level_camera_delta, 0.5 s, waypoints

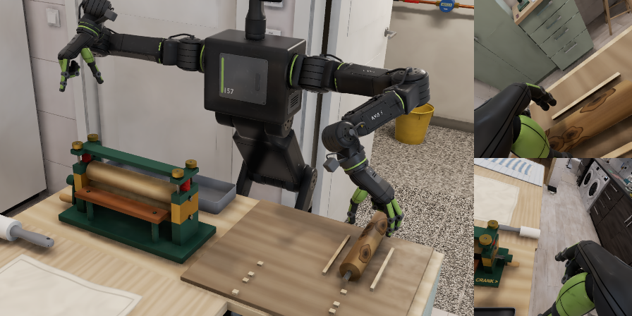R -419 495 1514, 17 96 -20, -74 0 -67, 71, tips 15 -12 123, 16 104 124, 6 44 74, -10 40 65, -21 39 59. L 335 699 1142, 0 100 0, -88 0 48, 75, tips 15 -2 124, 24 -92 126, 6 -92 125, -10 -40 66, -21 -39 60. Base. Camera 1648, 1 42 91, 100 -3 0

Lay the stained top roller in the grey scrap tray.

R500500500t500500500i501502499m500500499r500500500l500500500 L499540499500501500487t500492500i500507500m500509500r500501500l500499499 B500500500
